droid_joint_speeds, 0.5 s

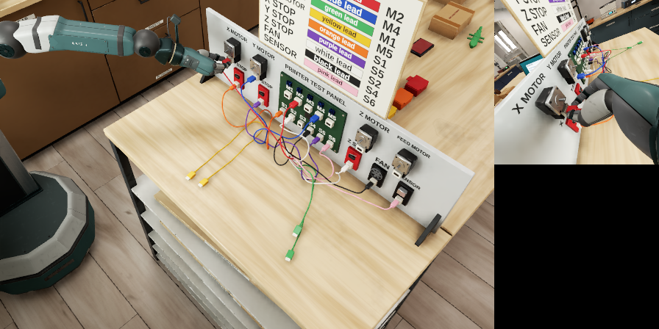R joints -49 71 30 17 82, 619 705 161, -2 89 -45, 98 -7 -18, 2, tips 14 36 124, 15 60 126, 6 45 63. Torso joints 612. Base. Camera 1440 24 1009, -45 42 -78, 69 72 -1

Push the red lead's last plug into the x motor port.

[0.01, -0.05, 0.11, -0.10, -0.05, 1.00, -0.013, -0.041, 0.020, -0.012, 0.047, 0.026, 0.000, 0.000, 0.000, 0.000, 0.000, 0.000, 0.000]
